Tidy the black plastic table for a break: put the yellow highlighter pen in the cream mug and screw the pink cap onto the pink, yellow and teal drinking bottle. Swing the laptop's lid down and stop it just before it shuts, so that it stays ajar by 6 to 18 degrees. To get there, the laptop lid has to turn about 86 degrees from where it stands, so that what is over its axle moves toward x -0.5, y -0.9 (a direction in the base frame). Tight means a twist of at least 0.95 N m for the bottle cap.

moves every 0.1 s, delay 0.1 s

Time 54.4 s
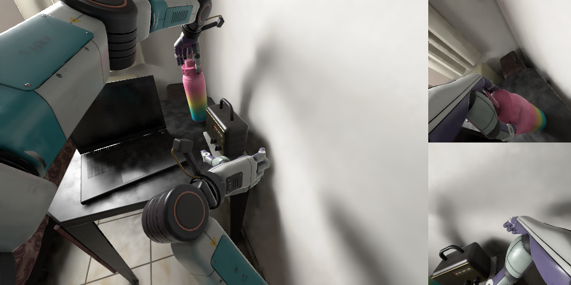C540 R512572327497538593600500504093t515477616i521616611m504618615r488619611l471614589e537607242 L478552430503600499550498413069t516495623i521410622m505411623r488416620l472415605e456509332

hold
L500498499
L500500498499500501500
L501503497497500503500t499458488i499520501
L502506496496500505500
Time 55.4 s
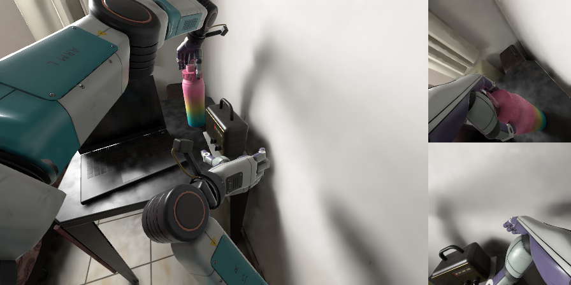C540 R512572327497538593600500504093t515477616i521616611m504618615r488619611l471614589e537607242 L478558428494599491550495414070t516495623i522409622m505410623r488416620l472415605e463513333

hold
hold
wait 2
Lt499478497i499511501m500509500r501503500
Lt499500500i500501500m499500500r499500500
Lt500501500i500499500m500499500r500499500
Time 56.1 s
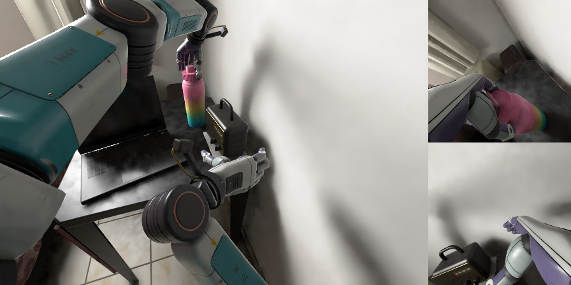C540 R512572327497538593600500504093t515477616i521616611m504618615r488619611l471614589e537607242 L478558428495599492550495414071t516495623i522409622m505410624r488416620l472415605e463513333

Ll500499500
Lt500499500i500499500m501499500r501498500l500498499
Lt500499500i500499500m500498500r500498500
Lt500503500i500495499m500495500r500495500l500496498
Lt500508499i500491498m499492500r500490500l500492497
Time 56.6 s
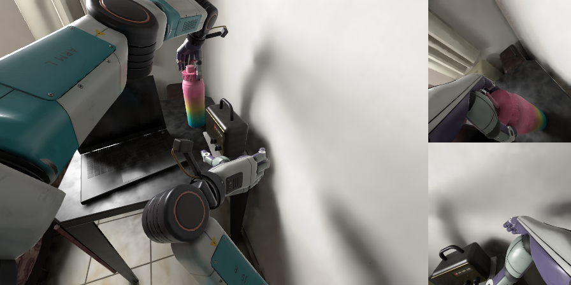C540 R512572327497538593600500504093t515477616i521616611m504618615r488619611l471614589e537607242 L478558428495599492550495414076t516499623i522406622m505408623r488414620l472413604e463513333

Lt500510499i499490497m499490500r500490500l500489496
Lt499510499i499494498m499491500r500488500
Lt500506499m500494499r500490500l500494497
Lt500502500l500496498
Lr500496499
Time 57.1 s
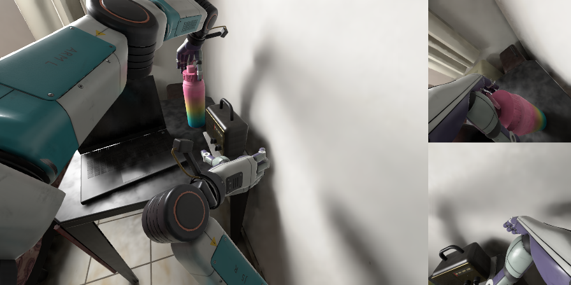C540 R512572327497538593600500504093t515477616i521616611m504618615r488619611l471614589e537607242 L478558428495599491550495414093t515511622i521396619m504396623r488397620l472401600e463513333

L500498499l500498499
hold
L500498500
L500496500
L500492499
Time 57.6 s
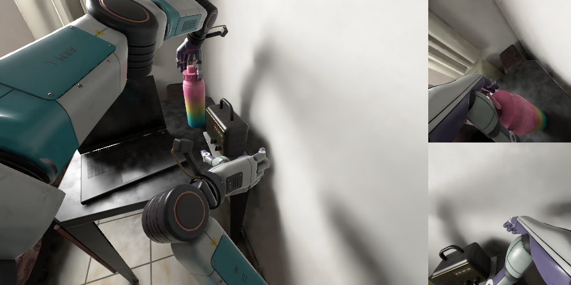C540 R512572327497538593600500504093t515477616i521616611m504618615r488619611l471614589e537607242 L478557428495599491550495414093t515510622i521396619m504395623r487394619l472399598e463513333

L499479498500504500500
L499461496500511500500
L490457493500512500500
L475467489501507499500
L461482487501502498500
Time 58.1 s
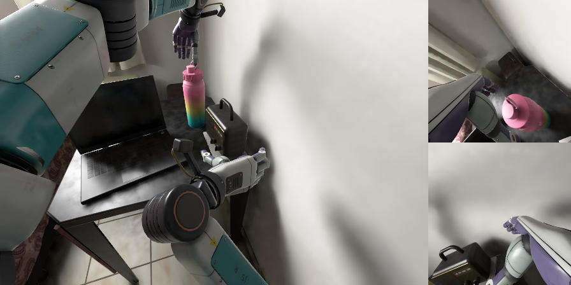C540 R512572327497537593600500504093t515477616i521616611m504618615r488619611l471614589e537607242 L475542426493600493538496408093t515510622i521396619m504395623r488394619l472399598e457506331

L452492484500497497500
L448497482500495497500e443494484
L447499482501495497500e446496482
L448502482501496497500
L449506481502497498500
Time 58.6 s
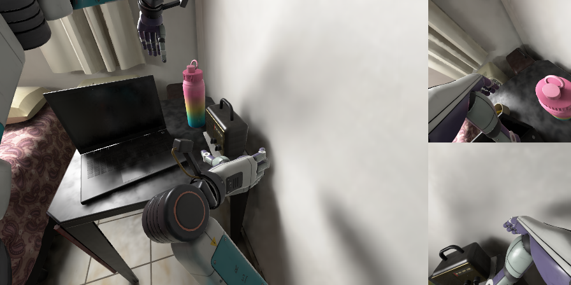C540 R512572327497537593600500504093t515477616i521616611m504618615r488619611l471614589e537607242 L446539416500600495544496410093t515510622i521396619m504395623r488394619l472399598e420501321

R500500500 L450510480503499499500e449522479
L450513478503500500500
L461512482502500500500
L479506490501500500500
L493502497
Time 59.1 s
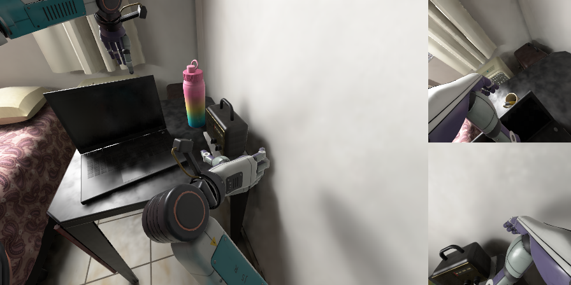C540 R512572327497538593600500504093t515477616i521616611m504618615r488619611l471614589e537607242 L424545406501600500545500410093t515510622i521396619m504395623r488394619l472399598e399512310

hold
hold
hold
L503513494
L505527489
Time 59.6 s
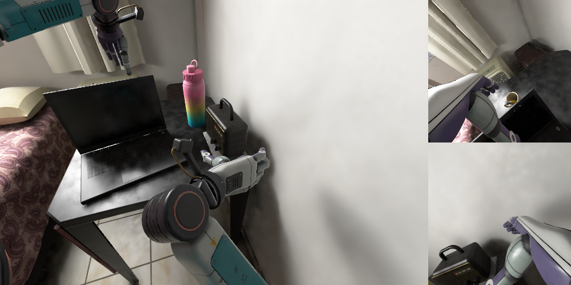C540 R512572327497538593600500504093t515477616i521616611m504618615r488619611l471614589e537607242 L424545406500600500545500411093t515510622i521396619m504395623r488394619l472399598e398512310

L506533487
L507529487
L509519485
L510508483
L512500480
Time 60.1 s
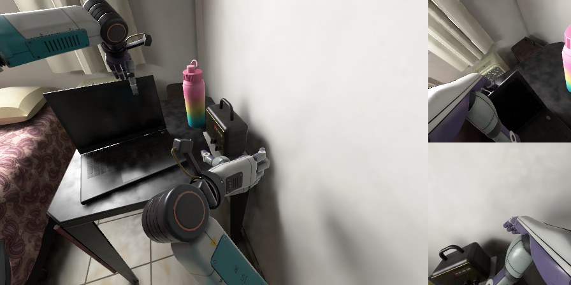C540 R512572327497538593600500504093t515477616i521616611m504618615r488619611l471614589e537607242 L428559398500600500545500411093t515510622i521394618m504395623r488394619l472399598e393519306

L515497475i500503501
L518498469i500505502
L520499465i500506502
L521502463i500506502
L522506464i500506502
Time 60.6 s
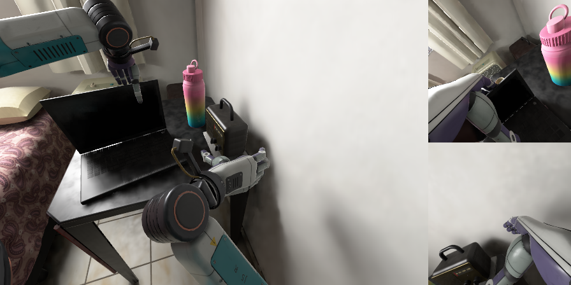C540 R512572327497538593600500504093t515477616i521616611m504618615r488619611l471614589e537607242 L438559381500600501545500411093t515510622i521395618m504395623r488394619l472399598e389522302

L521509465i500505502
L521512465e498501497
L520516466e499501498
L519519468e500502499
L518523470i500504501
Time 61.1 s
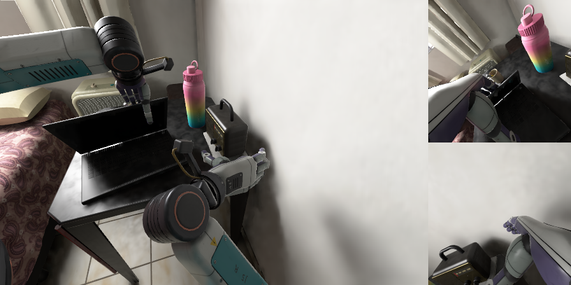C540 R512573327497538593600500504093t515477616i521616611m504618615r488619611l471614589e537607242 L448567365500600501545501411093t515510622i521397619m504395622r488394619l472399598e387524301

L517525472
L516528473
L514531476m499501501
L512534479i500502501
L511534481
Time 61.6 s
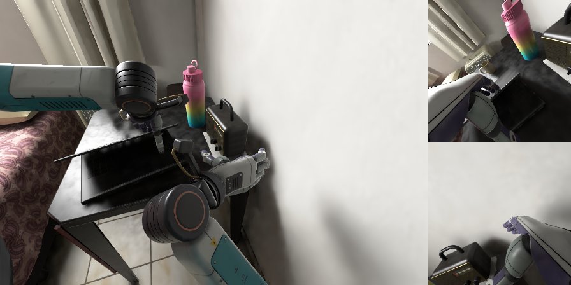C540 R512572327497538593600500504093t515477616i521616611m504618615r488619611l471614589e537607242 L457582350500600501545500411093t515510622i521399619m504394623r488394619l472399598e389525303

L508530485i500501500
L506525490i500500499
L504519494i500498499m500502500e505507505
L502513496
L501506498500500500500i500498499m500503500
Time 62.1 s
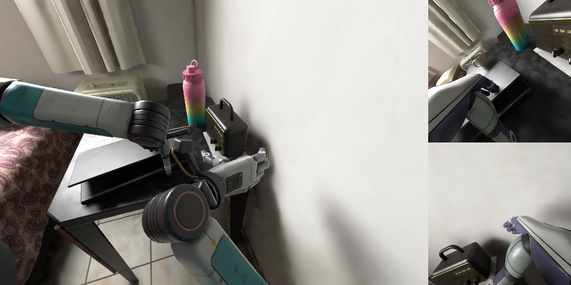C540 R512572327497538593600500504093t515477616i521616611m504618615r488619611l471614589e537607242 L461596344500600500545500411093t515510622i521398619m504394623r488394619l472399598e393528307

L500501499
hold
hold
L498479507m500502501
L497459514
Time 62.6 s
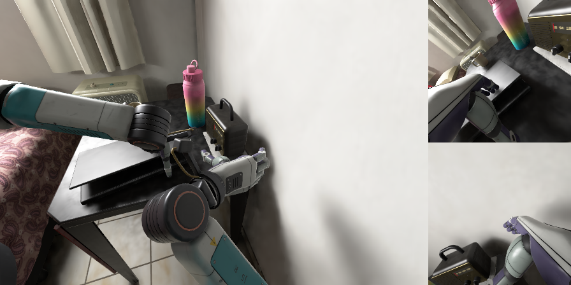C540 R512572327497538593600500504093t515477616i521616611m504618615r488619611l471614589e537607242 L460593345500600500544500410093t515510622i521397619m504396623r488394619l472399598e392527307

L496453520m501500500
L496455523m500499500
L497455525
L498458523m500499500
L499472516
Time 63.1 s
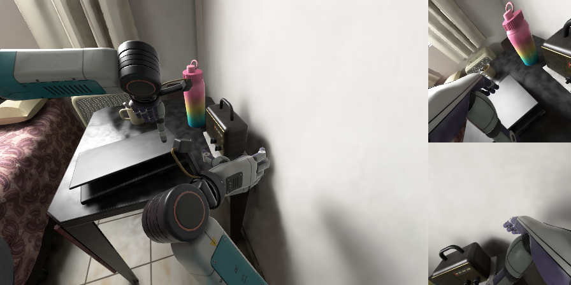C540 R512572327497537593600500504093t515477616i521616611m504618615r488619611l471614589e537607242 L458569357500600500545500410093t515510622i521397619m504395623r488394619l472399598e392523306

L499487507
L499496502
hold
hold
hold
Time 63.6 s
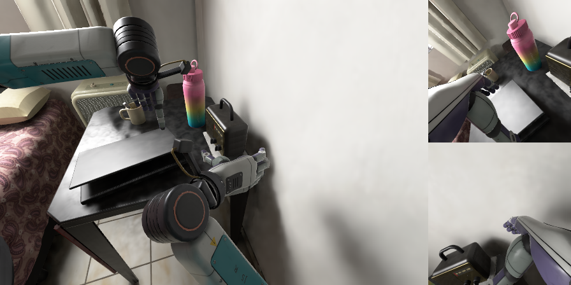C540 R512572327497538593600500504093t515477616i521616611m504618615r488619611l471614589e537607242 L458565360500600500545500410093t515510622i521397619m504395623r488394619l472399598e392522306

hold
hold
hold
hold
hold
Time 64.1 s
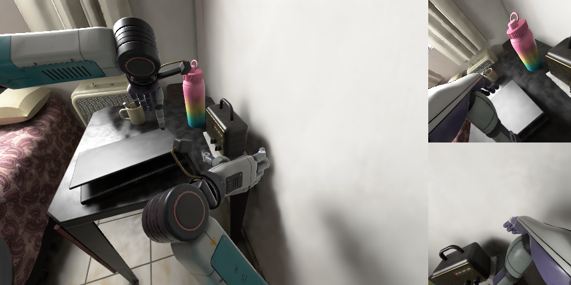C540 R512572327497538593600500504093t515477616i521616611m504618615r488619611l471614589e537607242 L458566360500600500545500410093t515510622i521397619m504395623r488394619l472399598e392522306

done
